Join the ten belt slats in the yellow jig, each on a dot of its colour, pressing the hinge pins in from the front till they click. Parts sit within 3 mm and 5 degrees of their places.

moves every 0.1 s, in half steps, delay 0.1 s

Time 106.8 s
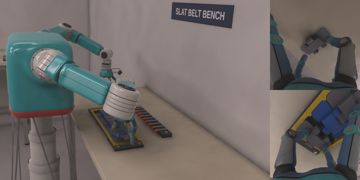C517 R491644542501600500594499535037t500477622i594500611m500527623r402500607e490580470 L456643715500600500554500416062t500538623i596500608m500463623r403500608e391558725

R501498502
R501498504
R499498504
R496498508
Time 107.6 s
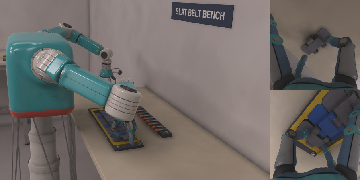C517 R490645544501600500594499535037t500477622i594500611m500527623r402500606e491582473 L456643715500600500554500416062t500538623i596500608m500463623r403500608e391558725

R495502506
R497502505
R498504501
R499502498
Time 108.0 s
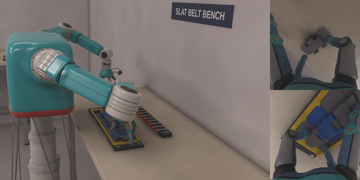C517 R490645545501600500594499535037t500477622i594500611m500527623r402500606e491583474 L456643714500600500554500416062t500538623i596500608m500463623r403500608e391558725

R501500497
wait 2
R499498498t500520490m500469484
Rt500507497i502500499m500488496
R500496500t500499500i501500500m500501500
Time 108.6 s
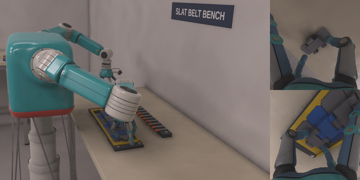C517 R490645545501600500594499535037t500477622i594500611m500527623r402500606e491583473 L456643715500600500554500416062t500538623i596500608m500463623r403500608e391558725

Rt500498500m500502500
R499496498t500497500m500503500
R499494498t500497500m500503500
Rt500489500i502500499m500509500r501500501
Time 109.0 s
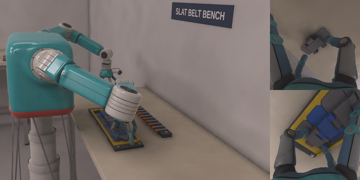C517 R490645545501600500594499535043t500473623i594500611m500530623r402500606e491583473 L456643715500600500554500416062t500538623i596500608m500463623r403500608e391558725

R498492501i502500498m500507500
R498492501t500493500i502500498r501500502
R500490500i502500498
R500484500
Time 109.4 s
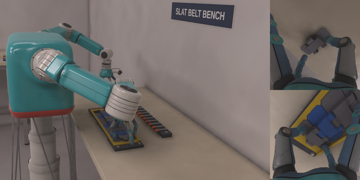C517 R490644545501600500594499535061t500463623i595500610m500537623r403500607e491582473 L456643715500600500554500416062t500538623i596500608m500463623r403500608e391558725

R503476501500498500500
R510470505500492500500
R522466510499484498500
R537470518499472496500
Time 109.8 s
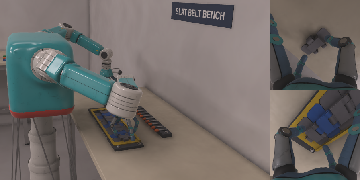C517 R491640545501600500593499538062t500463623i596500609m500538623r403500608e492580474 L456643715500600500554500416062t500538623i596500608m500463623r403500608e391558725

R549480524501460496500
R559488528503450495500
R564492530502442493500
R562496531502440493500
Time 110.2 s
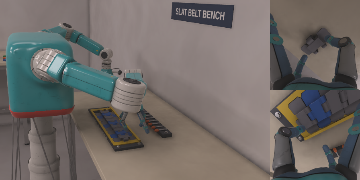C517 R502636550503600501579496561062t500463623i596500609m500538623r403500608e495577478 L456643715500600500554500416062t500538623i596500608m500463623r403500608e391558725

R561496529504440492500
R559496528504440492500
R558496526505438494500
R559496528505438494500
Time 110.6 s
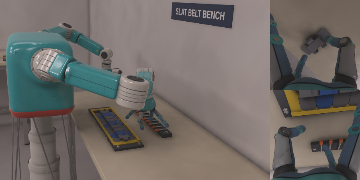C517 R515635557507600506544492589062t500463623i596500609m500538623r403500608e498576483 L456643715500600500554500416062t500538623i596500608m500463623r403500608e391558725

R559496528506440494500
R561496529507440496500
R566496530507440496500
R566496532505446496500
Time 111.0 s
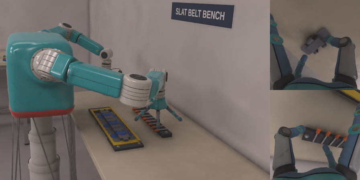C517 R529635563505599513501487599062t500463623i596500609m500538623r403500608e500577489 L456643715500600500554500416062t500538623i596500608m500463623r403500608e391558725

R559496528506456498500e514500544
R544496522504468499500e512494538
R527496513501480497500e505498524
R510496505e501504510
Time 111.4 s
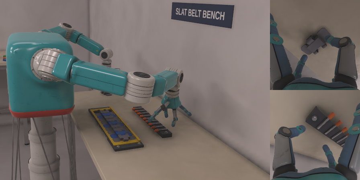C517 R541635569501598518469483594062t500463623i596500609m500538623r403500608e503576498 L456643715500600500554500416062t500538623i596500608m500463623r403500608e391558725

Re501502502
hold
hold
L497512499t500496500m500504500
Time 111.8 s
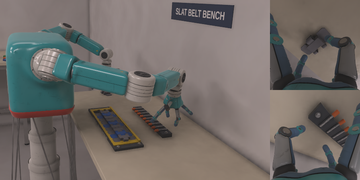C517 R543635570501598518465483592062t500463623i596500609m500538623r403500608e504577499 L456643715500600500554500416062t500538623i596500608m500463623r403500608e391558725

L496526499t500495500m500505500
L496526499t500495500m500505500
L500516500t500495500m500505500
Lt500495500m500505500
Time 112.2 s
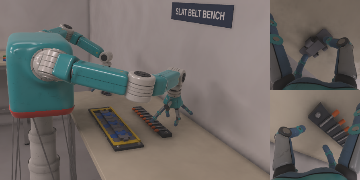C517 R543635570501598518465483592062t500463623i596500609m500538623r403500608e504577499 L456648715500600500554500416053t500533623i596500608m500467623r403500608e392560725

L497500499t500495500m500505500
Lt500495500m500505500
Lt500495500m500505500
Lt500499500m500503500
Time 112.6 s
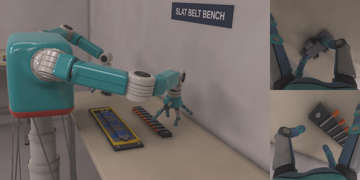C517 R543635570501598518465483592062t500463623i596500609m500538623r403500608e504577499 L456649714500600500554500416043t500528623i596500608m500472623r403500608e392561725

R500498500 Lt500489496i499500501m500516494r502500501
Lt500479490i496500503m500529485r504500503
L498496501t500472483i495500504m500538475r505500504
L497486499t500473484i495500504m500537476r505500504
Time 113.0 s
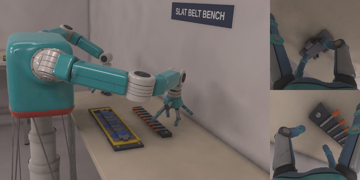C517 R543635570501598518465483592062t500463623i596500609m500538623r403500608e504577499 L456649714500600500554500416038t500525623i594500611m500474623r406500610e392561725

L499474496500502500500t500473485i495500504m500538476r505500504
L499456484500508500500i495500504r505500504
L501446468500516500500i494500504r506500504
L501450441500530500500i494500504r506500504
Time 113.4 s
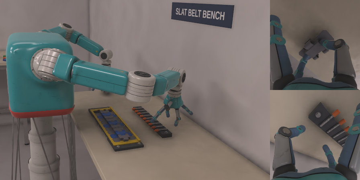C517 R543635570501598518465483592062t500463623i596500609m500538623r403500608e504577499 L456642712500600500550500414037t500524622i588500615m500474623r412500615e391559725

L499464416500544500500i494500504r506500504
L501478403500554500500i494500503r506500503e528494496
L503488401500558500500r505500503e543496491
L501496401500560500500e551506488
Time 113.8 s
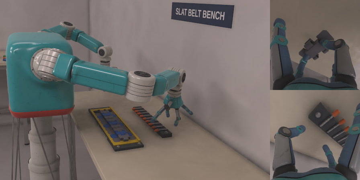C517 R543635570501598518465483592062t500463623i596500609m500538623r403500608e504577499 L456636695500600500519500402037t500524622i581500619m500474623r419500619e394556724

L499498404500562500500i496500502r504500502
L501496408500562500500
L501498410500562500500
L501498410500562500500
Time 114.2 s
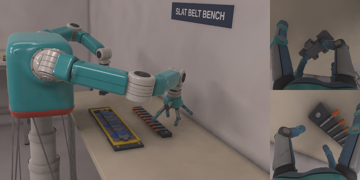C517 R543635570501598518465483592062t500463623i596500609m500538623r403500608e504577499 L456636674500600500473500404037t500524622i577500621m500474623r423500621e405558722

L501498408500562500500
L502498405500562500500
L501498403500562500500e578506455
L500496399500560500500e580508446
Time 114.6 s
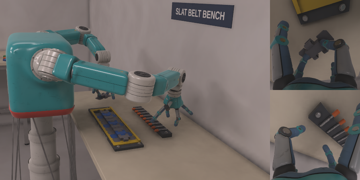C517 R543635570501598518465483592062t500463623i596500609m500538623r403500608e504577499 L457636654500600500433500426037t500524622i576500622m500474623r423500622e420561715

L500498399500556500500e579514438
L501504408500546500500e571514438
L500510425500536500500
L500514452500522500500
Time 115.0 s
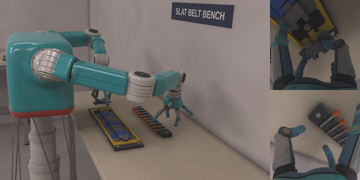C517 R543635570501598518465483592062t500463623i596500609m500538623r403500608e504577499 L457637634500600500410500457037t500524622i576500622m500474623r423500622e436563703

L499518477498512501500
L500510492
L499502498
hold
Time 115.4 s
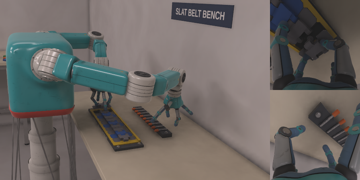C517 R543635570501598518465483592062t500463623i596500609m500538623r403500608e504577499 L457640629500600499407500464037t500524622i576500622m500474623r423500622e441566697

L498496501502500499500
L498496501
hold
Li507500496m500538475r494500496
Li514500492r487500492
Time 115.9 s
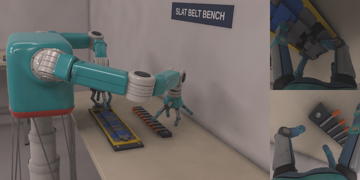C517 R543635570501598518465483592062t500463623i596500609m500538623r403500608e504577499 L457640629500600500406500465037t500524622i576500622m500474623r423500622e441566697

Li515500491r485500491
Li513500491r486500490
Li508500493r489500491
Li506500494
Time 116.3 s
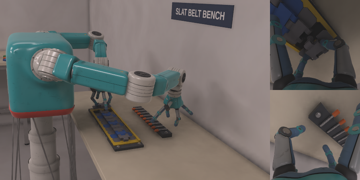C517 R543635570501598518465483592062t500463623i596500609m500538623r403500608e504577499 L457640629500600500407500465037t500524622i591500613m500474623r409500613e441566697

Li505500495
hold
hold
hold
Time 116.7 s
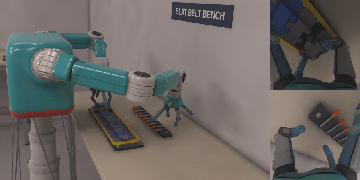C517 R543635570501598518465483592062t500463623i596500609m500538623r403500608e504577499 L457640629500600500407500464037t500524622i598500607m500474623r402500607e441566697

L497506497
L496514495
L498516494
L502512493
L502506493
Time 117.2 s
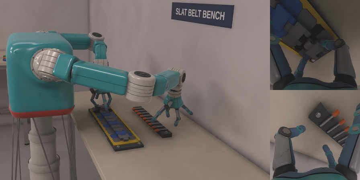C517 R543635570501598518465483592062t500463623i596500609m500538623r403500608e504577499 L457643629500600500407500464037t500524622i598500606m500474623r402500607e442568696

L503502495
hold
L501498497
L501496497
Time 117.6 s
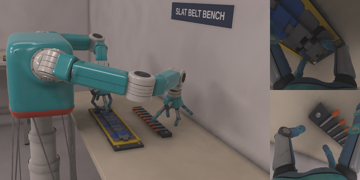C517 R543635570501598518465483592062t500463623i596500609m500538623r403500608e504577499 L458644628500600500407500464037t500524622i598500606m500474623r402500607e442569695

L501496497
L502498493
L503500489
L503502489
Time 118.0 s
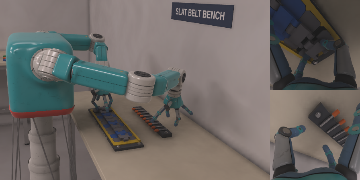C517 R543635570501598518465483592062t500463623i596500609m500538623r403500608e504577499 L459644627500600500407500465037t500524622i598500606m500474623r402500607e443569694

L500502494
L501502496
L500502494
hold
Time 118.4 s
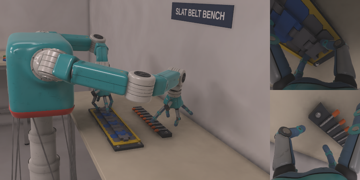C517 R543635570501598518465483592062t500463623i596500609m500538623r403500608e504577499 L459645625500600500407500464037t500524622i598500606m500474623r402500607e444570693

L499502498
L498502501
L499500503
hold
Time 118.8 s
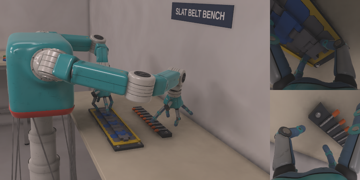C517 R543635570501598518465483592062t500463623i596500609m500538623r403500608e504577499 L459646625500600500407500464037t500524622i598500606m500474623r402500607e444571692

hold
L498498501t500479490m500531483
L498496501t500493497m500512496
Lt500501500m500499500
Lt500502500m500498500
L497494499t500502500m500497500
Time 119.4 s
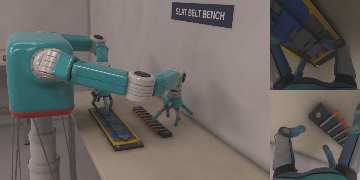C517 R543635570501598518465483592062t500463623i596500609m500538623r403500608e504577499 L459646625500600500407500464041t500527623i598500606m500472623r402500607e444570693

Lt500503500m500497500
L500494500t500510500i499500501m500491500r501500501
L500494500m500492500
L497492499i499500502
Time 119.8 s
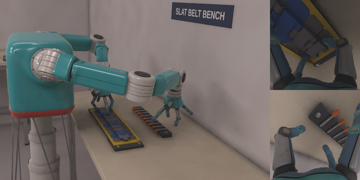C517 R543635570501598518465483592062t500463623i596500609m500538623r403500608e504577499 L459645625500600500407500464054t500533623i598500607m500466623r402500607e444570693

L497488499r501500501
L498480501
L495472506
L489462526
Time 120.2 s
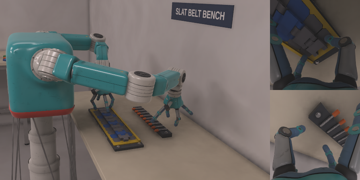C517 R543635570501598518465483592062t500463623i596500609m500538623r403500608e504577499 L459642626500600500407500464062t500537623i597500608m500462623r403500608e444569693

L482456550
L474462577
L467474596
L465480603
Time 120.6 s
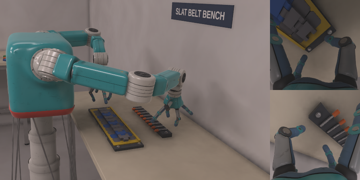C517 R543635570501598518465483592062t500463623i596500609m500538623r403500608e504577499 L455634638500600500407500465062t500537623i597500608m500462623r404500608e436562703

L465482603
L467484604
L470484606e388466550
L467484604e388464537
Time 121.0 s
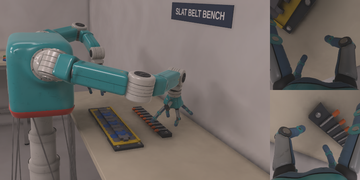C517 R543635570501598518465483592062t500463623i596500609m500538623r403500608e504577499 L449631661500600500407500464062t500537623i597500608m500462623r404500608e414556718

L462484602e385468527
L459484603e386474517
L462484602e392472508
L467484596
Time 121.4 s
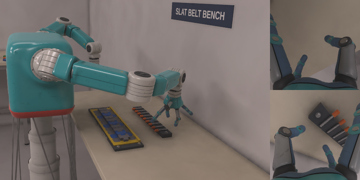C517 R543635570501598518465483592062t500463623i596500609m500538623r403500608e504577499 L441628683500600500407500464062t500537623i597500608m500462623r404500608e389549724

L471486582
L480490558
L488494537
L495494516
